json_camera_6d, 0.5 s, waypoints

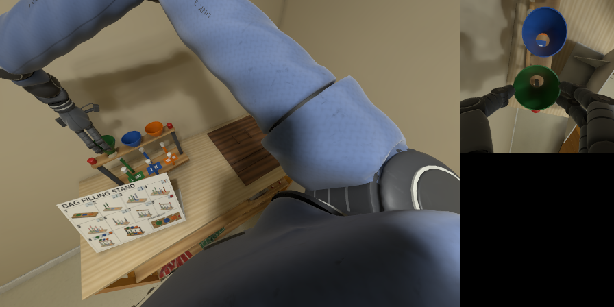R -570 -51 673, -1 60 80, 65 61 -45, 81, tips 0 -54 176, 15 51 178, -15 48 178. Base. Head -31 53. Camera 867, 0 -60 -80
{"arm": {"position": [-0.570, -0.051, 0.673], "rotation": [0.764, -0.514, 0.391, 0.646, 0.613, -0.455], "gripper": 0.081, "thumb": [0.000, -0.054, 0.176], "index": [0.015, 0.051, 0.178], "middle": [-0.015, 0.048, 0.178]}, "base": [0.000, 0.000, 0.000], "head": [-0.548, 0.923]}

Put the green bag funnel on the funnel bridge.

{"arm": {"position": [-0.574, -0.040, 0.674], "rotation": [0.762, -0.548, 0.344, 0.646, 0.608, -0.463], "gripper": 0.066, "thumb": [0.000, -0.047, 0.176], "index": [0.015, 0.045, 0.178], "middle": [-0.015, 0.044, 0.178]}, "base": [0.000, 0.000, 0.000], "head": [-0.549, 0.923]}
